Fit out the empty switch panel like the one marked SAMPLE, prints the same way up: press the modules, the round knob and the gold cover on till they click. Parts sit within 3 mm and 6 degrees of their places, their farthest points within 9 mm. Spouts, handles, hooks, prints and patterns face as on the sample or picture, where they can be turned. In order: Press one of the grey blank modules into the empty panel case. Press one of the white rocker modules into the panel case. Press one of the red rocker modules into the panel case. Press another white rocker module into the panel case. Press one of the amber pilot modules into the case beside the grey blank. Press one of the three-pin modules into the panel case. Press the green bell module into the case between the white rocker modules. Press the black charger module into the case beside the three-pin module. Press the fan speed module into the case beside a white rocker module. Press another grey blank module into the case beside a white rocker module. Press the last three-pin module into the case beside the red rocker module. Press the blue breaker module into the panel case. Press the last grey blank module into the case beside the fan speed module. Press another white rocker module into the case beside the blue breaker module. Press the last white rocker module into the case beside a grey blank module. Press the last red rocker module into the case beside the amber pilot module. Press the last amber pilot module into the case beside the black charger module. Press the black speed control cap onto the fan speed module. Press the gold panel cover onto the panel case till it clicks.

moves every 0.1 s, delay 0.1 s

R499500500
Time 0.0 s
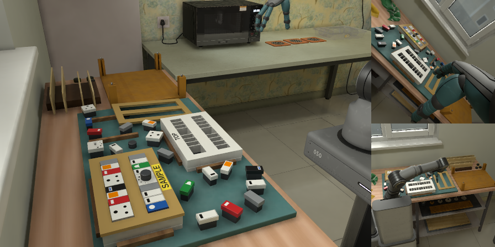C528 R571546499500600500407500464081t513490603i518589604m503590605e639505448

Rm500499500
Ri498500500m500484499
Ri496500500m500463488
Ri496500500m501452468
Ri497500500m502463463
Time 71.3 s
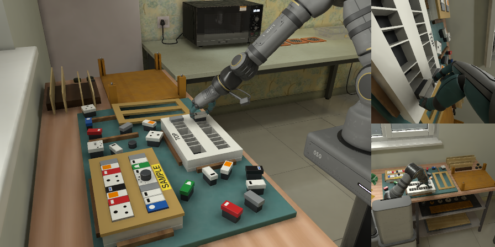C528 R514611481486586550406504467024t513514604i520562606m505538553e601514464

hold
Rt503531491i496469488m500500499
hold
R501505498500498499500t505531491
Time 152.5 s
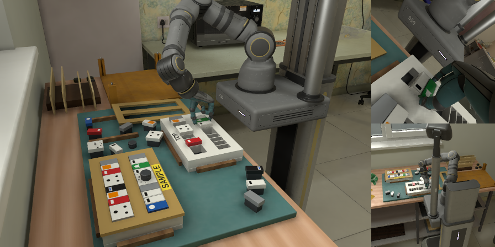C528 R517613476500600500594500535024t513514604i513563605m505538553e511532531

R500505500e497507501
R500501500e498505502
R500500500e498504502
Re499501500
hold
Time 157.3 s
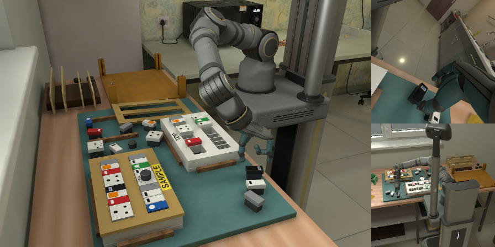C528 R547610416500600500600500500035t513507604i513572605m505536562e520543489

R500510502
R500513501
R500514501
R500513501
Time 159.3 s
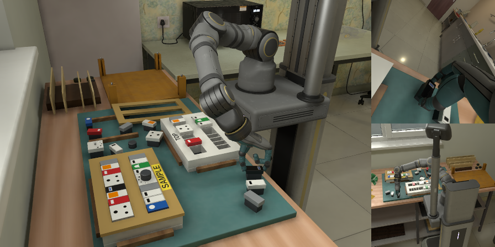C528 R547617416500600500600500499024t513513604i513564605m505536560e519546488

R500490501500507500500m500500497
R499487501500512500500
R498484502500517500500m500500497
R497482503500521500500
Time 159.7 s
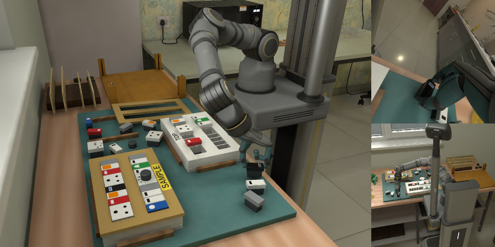C528 R547614416500600500599500489024t513514604i513564605m505537557e519542490

R496480504499524500500e495478524
R495480505499525499500m500500498
R493480507500525499500
R491481509500525499500
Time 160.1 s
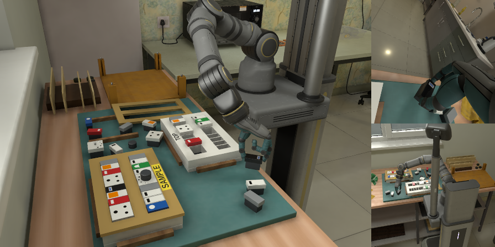C528 R546608417500600500593500463024t513514604i513564605m505537554e517535498

R490484511500526500500m500501499
R488486512500526500500
R487489513500526500500
R485491513500525500500
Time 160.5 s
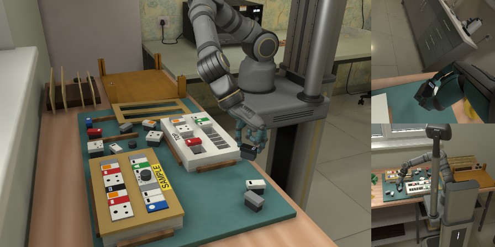C528 R542603421500600500579500438025t513514604i513564605m505537553e519526507

R484493514500525500500
R484495515500525500500
R484497515500525500500
R484498515500526500500
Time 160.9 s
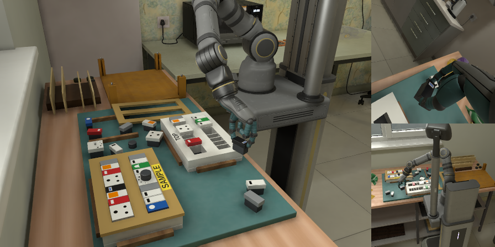C528 R537601425500600500558500419025t513514604i513564605m505537553e523519515

R484499515500526500500
R484499515500526500500
R484500515500525500500
R484499515500525500500
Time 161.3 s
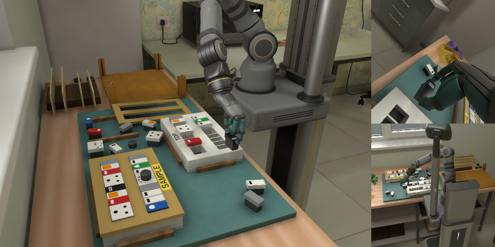C528 R532601430500600500533500406025t513514604i513564605m505537553e529513519

R484500515500525500500
R484499515500525500500
R484500515500526500500
R484499515500526500500t502516498m500500499
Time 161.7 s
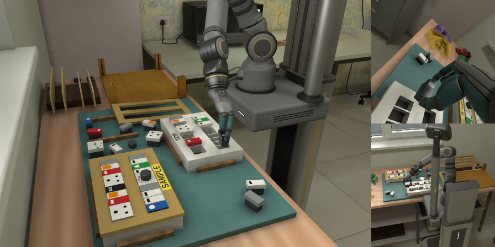C528 R527601434500600500505500400025t513514604i513564605m505537553e537508521

R484499515500526500500
R484499515500525500500
R484500515500525501500
R484500515500525501500
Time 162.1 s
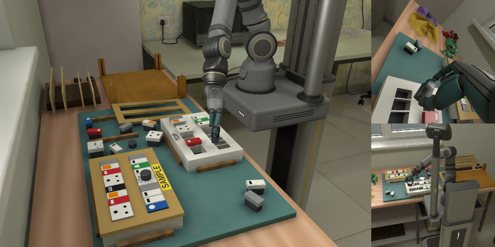C528 R522601439500600500477500403025t513513605i513564605m505537552e547504521

R485500515500525501500
R485499514500524500500
R485498513500523500500
R486498513500522500500
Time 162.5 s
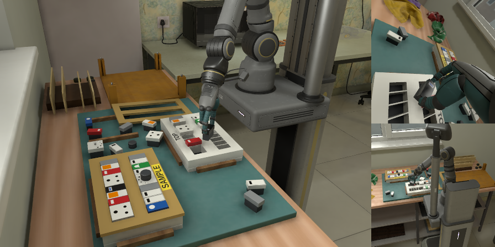C528 R517602443500600500452500412025t513513605i513564605m505537552e556502517

R486498513500522500500
R485499514500523500500
R483499515500525501500
R482499515499526501500
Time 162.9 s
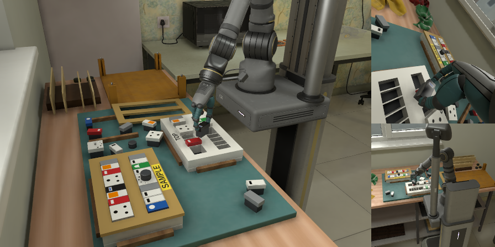C528 R513602447501600501432501427025t513514605i513564605m505537552e561501516

R482499514499527501500
R482500514499526501500
R483502513500525501500
R486504512500522500500
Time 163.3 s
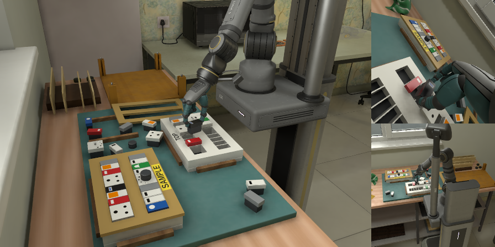C528 R508602451500600500414500449025t514514605i513564605m505537552e562501515

R489505509500518500500
R493505506500512500500
R496504504500507500500
hold
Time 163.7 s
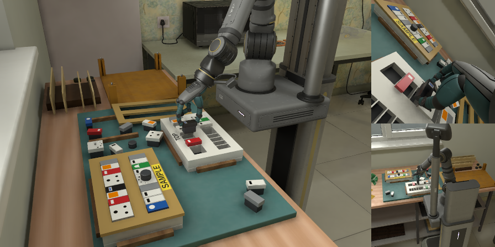C528 R505603454500600500407500464025t514514605i513564605m505537552e561502512

hold
hold
R500500500
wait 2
R499502501502500499500
R498504501
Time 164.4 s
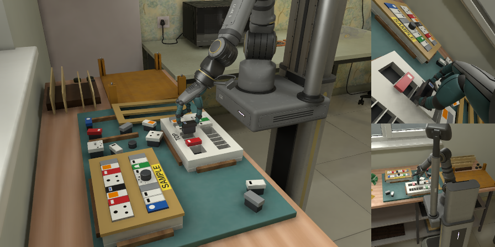C528 R505604454500600500406500465025t514514605i513564605m505537552e561502512

R498508501
R498510501
R499511501
R499511501
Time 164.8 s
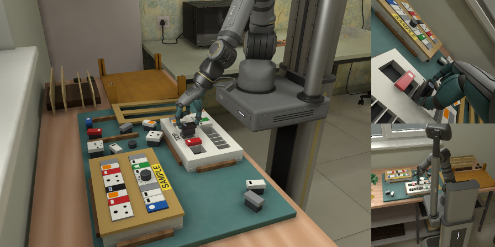C528 R505606454501600502406501465025t514514605i513564605m505537552e561503509

R499509501
R499507500
hold
hold
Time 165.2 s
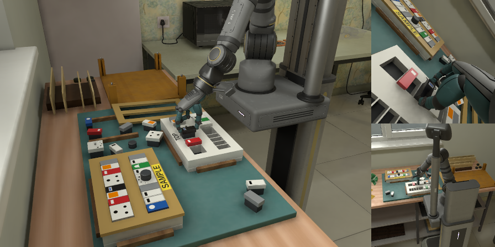C528 R505609454501600502406501465025t513514605i513564605m505537552e560504507

R499501501
hold
hold
R499502501
R499504501t502525493i503476493m500500501
